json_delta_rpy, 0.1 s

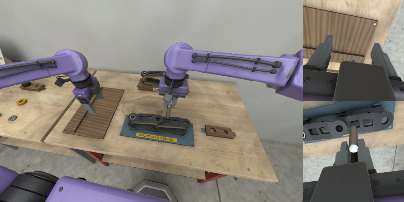R 443 -4 218, 0 0 -100, 4 -100 0, 19. L 409 326 187, 0 -1 -100, -100 -3 0, 74. Base. Head 11 50. Camera 126 15 603, 63 12 -76, 19 -98 0

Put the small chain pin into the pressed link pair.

{"right": {"position": {"x": -1.1, "y": 7.4, "z": -6.0}, "grip": 0.00}}
